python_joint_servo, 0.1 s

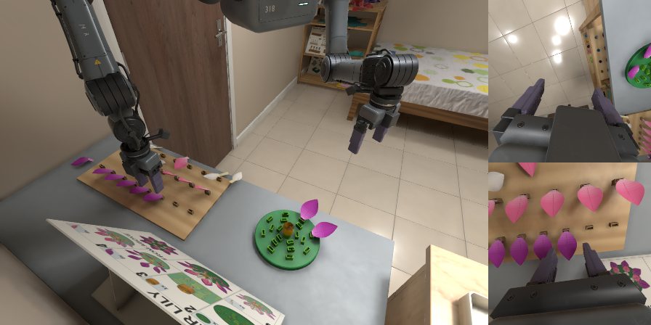R joints 49 98 -89 104 -50 -4 152, 243 -583 902, 0 0 -100, 84 54 -1, 50. L joints 24 -13 -26 88 0 -115 28, 500 -4 990, 0 0 -100, 0 -100 0, 94. Torso joints 518. Base. Camera 800 -583 1421, -64 37 -67, 51 86 -2
right.servo_j([0.853, 1.715, -1.556, 1.821, -0.874, -0.071, 2.654])
right.gripper.move(0.050)
left.servo_j([0.427, -0.220, -0.451, 1.533, 0.006, -2.009, 0.493])
left.gripper.move(0.094)
torso.move(0.518)
base.move(0.000, 0.000, 0.000)

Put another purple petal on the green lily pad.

right.servo_j([0.835, 1.702, -1.582, 1.788, -0.828, -0.062, 2.683])
left.servo_j([0.427, -0.220, -0.452, 1.533, 0.006, -2.009, 0.493])
